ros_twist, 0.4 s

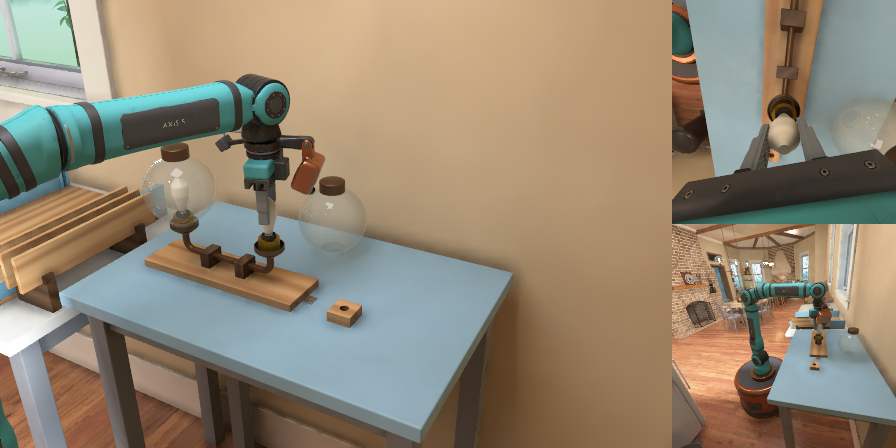R 589 253 172, 0 0 -100, 48 88 0, 36. Base. Camera 362 -842 698, 28 85 -44, 95 -32 -1

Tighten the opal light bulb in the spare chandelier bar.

twist: {linear: {x: 0.000, y: 0.000, z: 0.000}, angular: {x: 0.00, y: 0.00, z: -0.02}}
gripper: {position: 0.053}
cmd_vel: {linear: {x: 0.000, y: 0.000}, angular: {z: 0.000}}
